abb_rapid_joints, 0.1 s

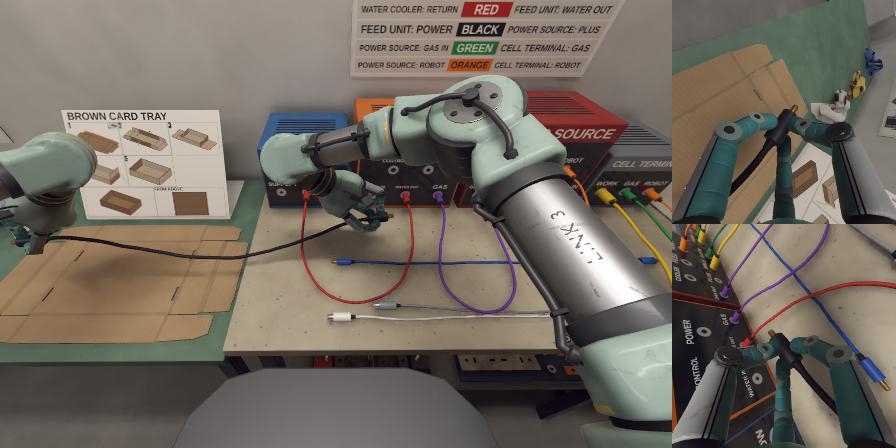R joints 103 -5 -119 74 137 -133 18, 552 -83 113, 18 -70 -70, -17 67 -72, 15, tips 0 -12 144, 16 8 146, -15 7 146. L joints 96 65 -102 96 104 -136 -10, 475 592 127, -2 71 -70, -3 70 71, 16, tips 0 13 145, 16 -8 146, -15 -9 146. Torso joints 341. Base. Head 0 45. Camera 108 3 529, 71 0 -71, 0 -100 0
T_ROB_R: MoveAbsJ [102.9,-5.3,-118.8,73.9,137.5,-133.2,18.1], vmax, fine, tool0;
T_ROB_R: g_MoveTo 15.0;
T_ROB_R: Set_thumb [0.0,-12.3,144.5];
T_ROB_R: Set_index [15.7,7.8,146.0];
T_ROB_R: Set_middle [-14.9,7.4,145.6];
T_ROB_L: MoveAbsJ [95.8,64.9,-101.8,95.7,103.8,-136.3,-9.6], vmax, fine, tool0;
T_ROB_L: g_MoveTo 16.1;
T_ROB_L: Set_thumb [0.0,13.1,144.8];
T_ROB_L: Set_index [15.5,-8.4,146.1];
T_ROB_L: Set_middle [-15.1,-8.7,145.8];
Set_torso [341.4];
Set_base [0.0,0.0,0.0];
Set_head [-0.1,44.7];

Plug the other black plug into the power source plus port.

T_ROB_R: MoveAbsJ [103.3,-5.3,-118.8,73.8,137.8,-133.4,18.0], vmax, fine, tool0;
T_ROB_R: g_MoveTo 0.0;
T_ROB_R: Set_thumb [0.0,-9.7,143.4];
T_ROB_R: Set_index [-3.2,2.3,135.9];
T_ROB_R: Set_middle [4.1,4.4,136.6];
T_ROB_L: MoveAbsJ [95.8,64.9,-101.8,95.8,103.8,-136.3,-9.8], vmax, fine, tool0;
T_ROB_L: g_MoveTo 0.6;
T_ROB_L: Set_thumb [0.0,11.9,144.5];
T_ROB_L: Set_index [-5.3,-4.0,135.1];
T_ROB_L: Set_middle [4.0,-4.4,136.6];
Set_base [0.0,0.2,0.0];
